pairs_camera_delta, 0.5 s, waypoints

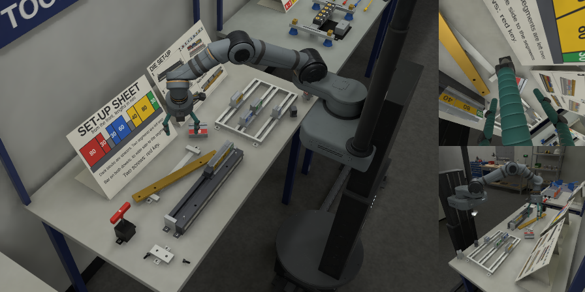R -149 -79 1856, -2 48 87, -90 -39 19, 111. Base. Camera 2295, 0 -68 -73

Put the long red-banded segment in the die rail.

position x=+41 y=+3 z=+30 rotation rx=+30.7 ry=-1.5 rz=+2.0 grip=+1 | base forward=+0 left=+0 turn_left=+0.0
